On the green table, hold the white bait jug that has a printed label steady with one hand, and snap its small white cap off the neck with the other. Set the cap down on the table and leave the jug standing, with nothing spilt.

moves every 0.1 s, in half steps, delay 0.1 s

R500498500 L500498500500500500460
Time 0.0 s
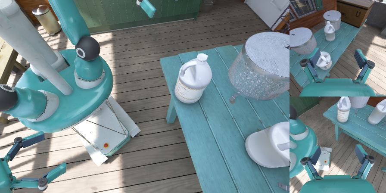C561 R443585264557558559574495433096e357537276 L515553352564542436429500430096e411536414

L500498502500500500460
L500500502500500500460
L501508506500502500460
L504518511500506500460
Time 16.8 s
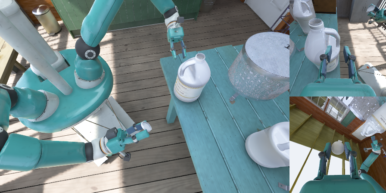C561 R495618285591469527496559581040e409573265 L538623376513535407401500486035e482552411

L500498500
hold
hold
hold
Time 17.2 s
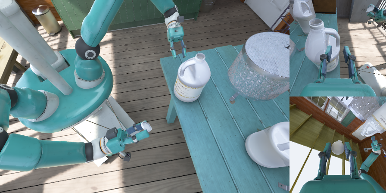C561 R495618285591469527496559581040e409573265 L538623376513535407401500486035e482552411

L500500500
hold
hold
hold
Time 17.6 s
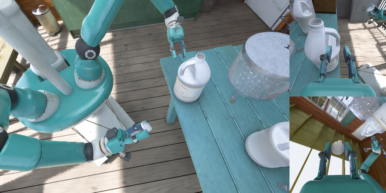C561 R495618285591469527496559581040e409573265 L538623376513535407401500486035e482552411

L497490496502502502529
L496480490505504503500
L491456473503506508500
L486432452500512512500
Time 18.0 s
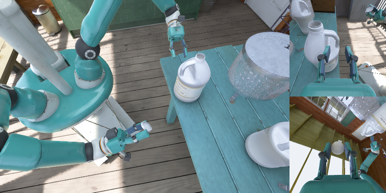C561 R495618285591469527496559581040e409573265 L537619373509537408401497489057e480550409

L480416428499516516500
L475412413497518521500
L469418402497520521500
L466430396497520521500
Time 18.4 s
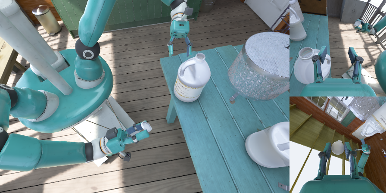C561 R495618285591469527496559581040e409573265 L532602355492536407401483502064e475543402

L463448389497520521500
L460464383497518521500
L457482379497518521500
L453500380497520521500
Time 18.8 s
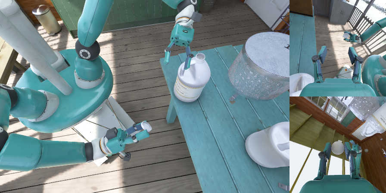C561 R495618285591469527496559581040e409573265 L524594330474533409406468516064e476541395

L450522385499520520500
L449538391501520520500
L450550409501518518500
L458552430501514516500
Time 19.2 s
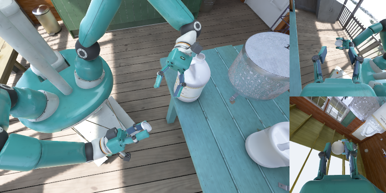C561 R495618285591469527496559581040e409573265 L513601307456529415415455529064e484546385

L473540458500508510500
L484522480501504504500
L493508495500502502500
hold
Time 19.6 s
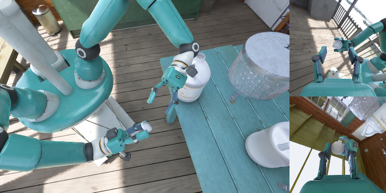C561 R495618285591469527496559581040e409573265 L509607301451527417419451532064e488549380

hold
hold
L493502493
L485508482
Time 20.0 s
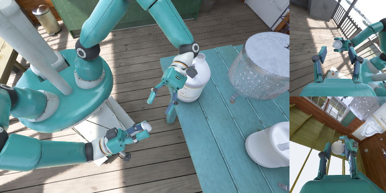C561 R495618285591469527496559581040e409573265 L509607301451526417419451532064e488549380

L474516466
L464524455
L464524457
L472518466
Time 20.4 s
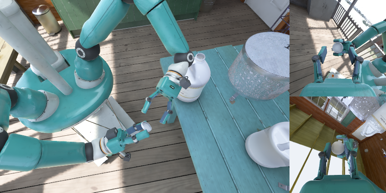C561 R495618285591469527496559581040e409573265 L502612292450526417419451532064e489550376

L482510479
L488506488
L493500495
L498498498
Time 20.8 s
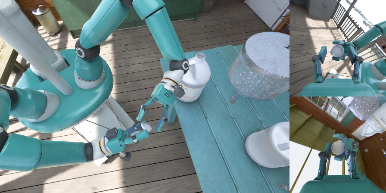C561 R495618285591469527496559581040e409573265 L499614289451526417419451532064e489551374

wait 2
L500498502500500500460
L500498502500500500460
L498498502500500500460
L498496500500500500460
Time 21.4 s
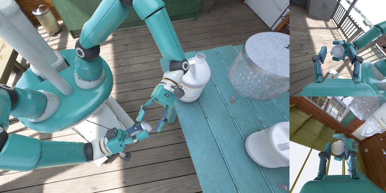C561 R495618285591469527496559581040e409573265 L500614289451526417419451532056e489551374

L498496500500500500460
L498496500500500500490
L498496500500500500490
L498498500500500500490
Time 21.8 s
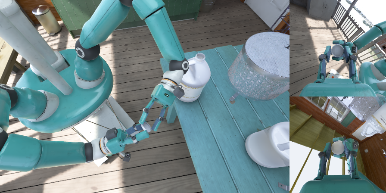C561 R495619284591469526497559581040e409573265 L500614289451527417419451532039e489550374

L498498500498500500490
L498498500498500500490
hold
hold
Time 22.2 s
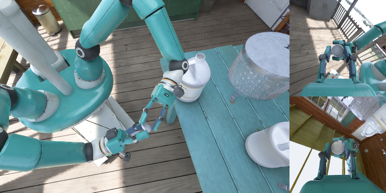C561 R495619284591469526497559581040e409573265 L500614289451526417419451532039e489550374

hold
hold
R500496502500500500524
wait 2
R500498502
hold
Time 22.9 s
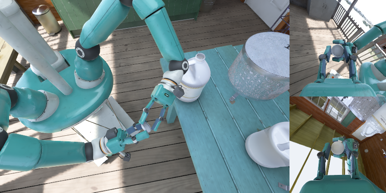C561 R495618285591469526497559581057e409572265 L499614289451526417419451532039e489551374

hold
R494498499 L503496506
R487504496 L508492513
R476510490 L527494516506496497500
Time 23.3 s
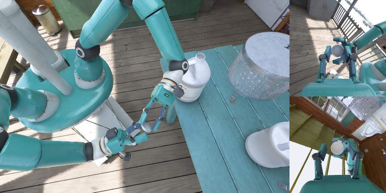C561 R495619284591469526497559581064e408573264 L500614289451526417419451532039e489550375

R463518484 L553502515513492494500
R450524478 L577518509521486490500
R441532474 L591536499527480489500
R438534472 L596546492530476487500
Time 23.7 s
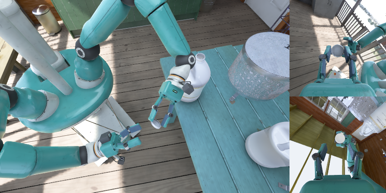C561 R486624281592469526497559581064e403576257 L513616292459538417415452521039e491552375

R439532474 L596550490530474485500
R445528477 L594552492530472485500
R456524481 L594556492530472485500
R469514487 L592558493530472485500
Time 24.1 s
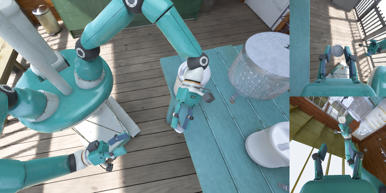C561 R474631275592469526497559581064e396582249 L533628290478559422409459494039e495558370

L590562493530472483500
R496498501 L586564494530472483500
L582568494528472483500
L576576493528472483500
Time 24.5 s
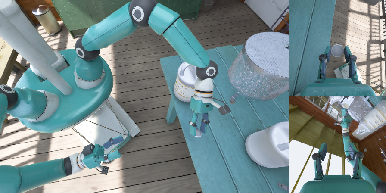C561 R471632274592469526497559581064e395583248 L552642289500575434409473469039e500567363

L568582495527472481500
L554586497525472482500
L536588500523472482500
L520586501518478485500
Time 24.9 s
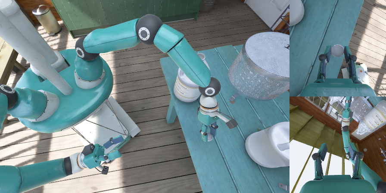C561 R471632274592469526497559581064e395582248 L566660288521585452415492448039e503578354

L508582499511488492500
L500572500
L498554500
L498532500500500498500
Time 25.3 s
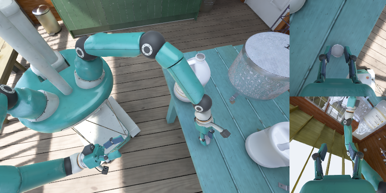C561 R471632274592469526496559581064e395582248 L568677288529587460419500441039e505587350

L498516502
L496514503
hold
hold
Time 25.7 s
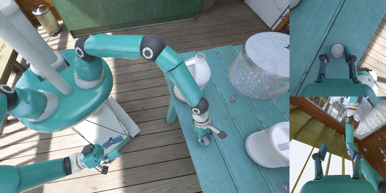C561 R471632274591469526497559581064e395583248 L568678287531586459419501441039e505588350

hold
R502498500
R506500499
hold
R504500499
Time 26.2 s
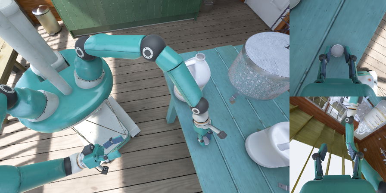C561 R471632274591469526497559581064e395583248 L568678287531586460419501441039e505588350

hold
hold
R502498500 L498510502501500504525
L498506502
L496502503
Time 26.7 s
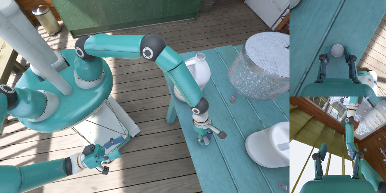C561 R471633273591469526497559581064e395583248 L568679288530586460419501441042e505588350

L496490501
L496476503
L495466507
L490450514
